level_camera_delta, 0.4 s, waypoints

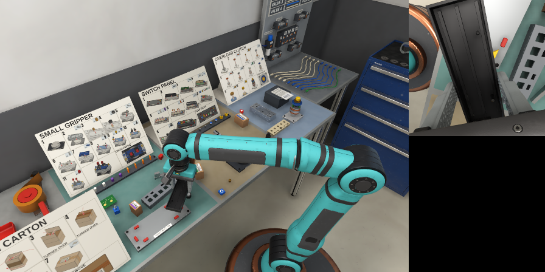R -84 834 635, 0 100 0, -97 0 26, 55. Base. Camera 975, 0 67 74, 100 0 0

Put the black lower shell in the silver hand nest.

R414557435499557500490
